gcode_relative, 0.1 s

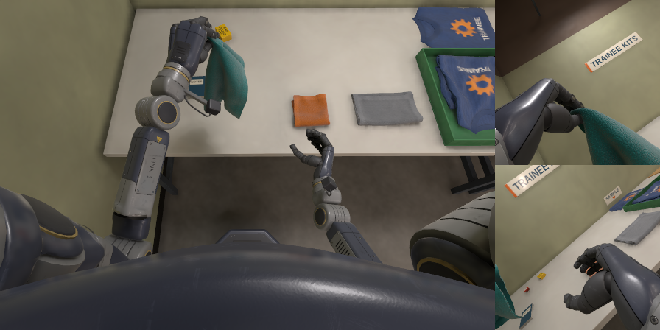R 415 -162 210, 74 62 -25, 66 -75 8, 50, tips 16 15 124, 21 79 125, 4 80 125, -13 81 122, -27 82 109. L 577 84 427, 80 -29 -53, -50 18 -85, 0, tips 14 -41 125, 24 -53 127, 5 -53 126, -13 -47 121, -28 -49 110. Base. Head 0 69. Camera 88 0 855, 36 0 -93, 0 -100 0

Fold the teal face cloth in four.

T1 G91 G1 X5.1 Y11.8 Z-0.1 A0.8 B-0.5 C0.8 S49.7
